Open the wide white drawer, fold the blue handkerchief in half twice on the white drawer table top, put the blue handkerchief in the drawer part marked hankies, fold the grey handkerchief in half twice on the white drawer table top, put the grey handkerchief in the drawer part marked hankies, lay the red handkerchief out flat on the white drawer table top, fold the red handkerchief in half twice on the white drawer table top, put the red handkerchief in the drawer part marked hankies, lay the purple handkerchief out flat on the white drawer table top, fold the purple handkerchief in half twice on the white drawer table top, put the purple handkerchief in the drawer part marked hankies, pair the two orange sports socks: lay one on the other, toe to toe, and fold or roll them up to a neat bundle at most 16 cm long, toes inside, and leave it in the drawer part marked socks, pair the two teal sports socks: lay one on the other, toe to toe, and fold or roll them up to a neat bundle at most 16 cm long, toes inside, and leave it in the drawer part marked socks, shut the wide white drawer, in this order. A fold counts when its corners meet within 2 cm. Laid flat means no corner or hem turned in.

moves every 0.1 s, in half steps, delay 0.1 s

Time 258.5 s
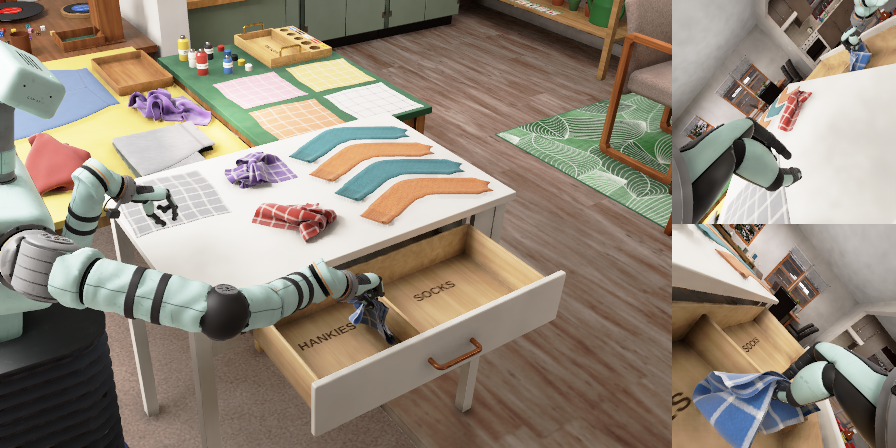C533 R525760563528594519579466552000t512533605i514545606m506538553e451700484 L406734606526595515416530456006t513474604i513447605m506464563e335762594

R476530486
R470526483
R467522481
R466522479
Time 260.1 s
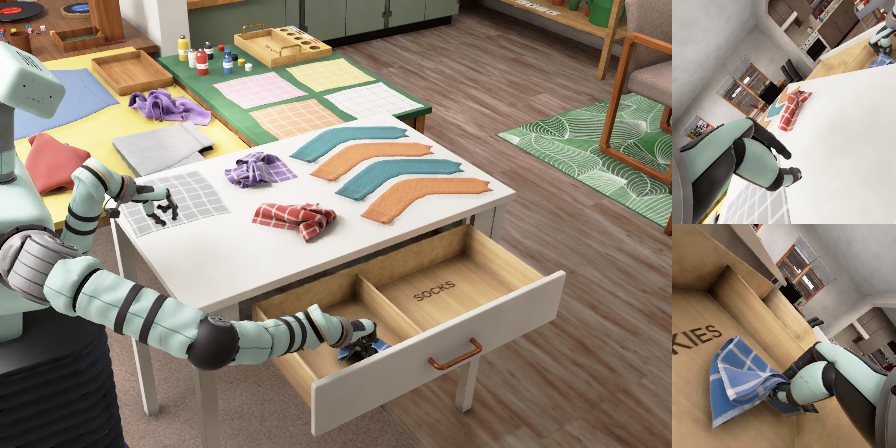C533 R522780547524596516580471552000t512533605i514545606m506538553e448710476 L406734607526595515416530456006t513474604i513447605m506464563e335762594

R499516479
R493514483499500502500
R488512483
R486508488
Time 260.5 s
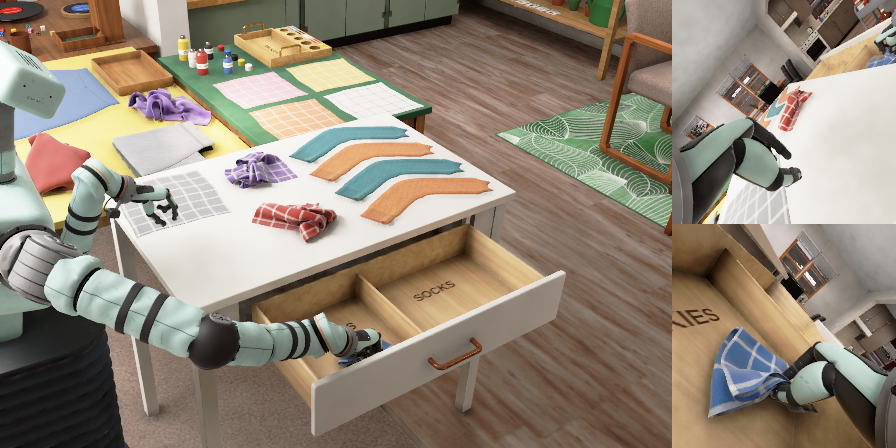C533 R524782543523596515581473552000t512533605i514545606m506538553e448709476 L406734607526595515416530456006t513474604i513447605m506464563e335762594

R484506492
R487506496
hold
hold
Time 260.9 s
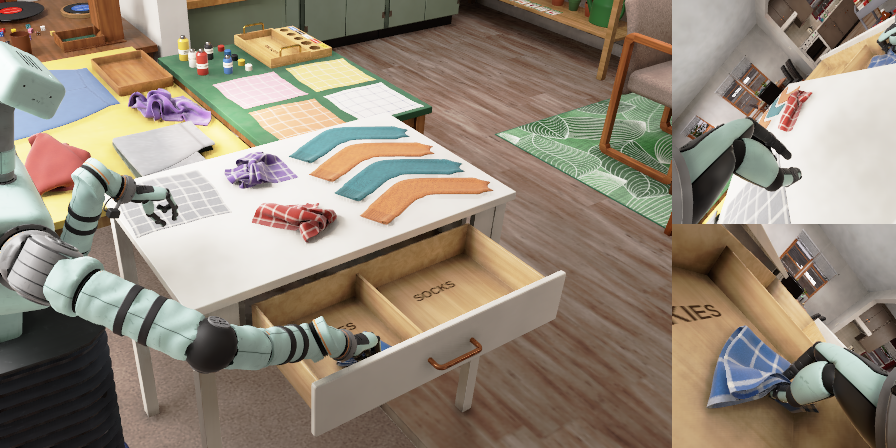C533 R523783542523596515581473552000t512533605i514545606m506538553e447710475 L406734607526595515416530456006t513474604i513447605m506464563e335762594

hold
hold
hold
R487502500
hold
R489502499
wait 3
